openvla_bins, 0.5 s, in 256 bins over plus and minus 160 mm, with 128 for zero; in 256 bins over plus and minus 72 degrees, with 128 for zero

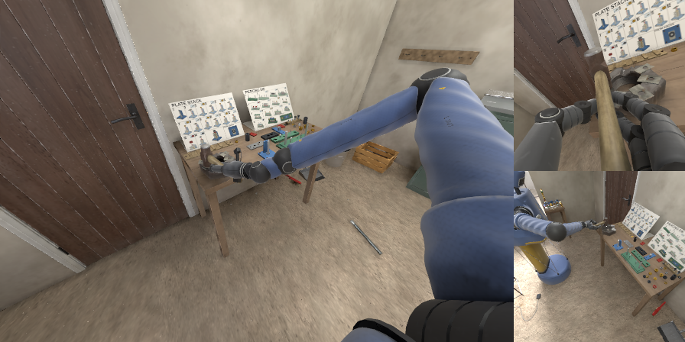R -175 -16 770, -71 -8 70, 70 -3 71, 4, tips 0 -10 173, 15 28 180, -15 5 173. Base. Head -14 38. Camera 1378, 0 -78 -62

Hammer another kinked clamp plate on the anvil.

116 78 101 135 123 134 0 128 128 128 128 128 128 128 128 128 128 128 128 128 128
